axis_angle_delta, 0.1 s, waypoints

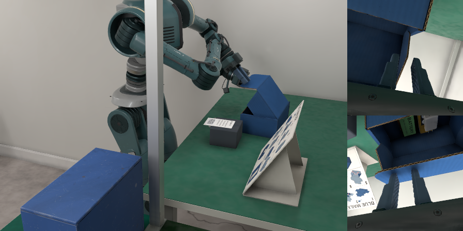R 412 106 213, 70 -9 -71, 12 99 0, 22. L 447 263 138, 94 -5 -32, 4 100 -2, 22. Base. Camera 730 -1565 753, -33 86 -39, 93 36 0

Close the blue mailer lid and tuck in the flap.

right position: 0.0 0.0 -0.8; rotation: -0.53 0.42 0.74 0.1; gripper: 2.2
left position: -0.3 2.9 1.6; rotation: 0.10 0.99 -0.08 12.0
base: 0.0 0.0 0.0
